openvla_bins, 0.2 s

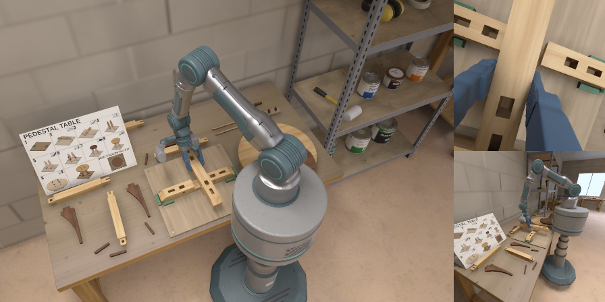R -163 73 1732, 14 82 55, -88 36 -31, 44. Base. Camera 2247, 2 -62 -79

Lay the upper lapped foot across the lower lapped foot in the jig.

125 138 123 129 133 134 95 128 128 128
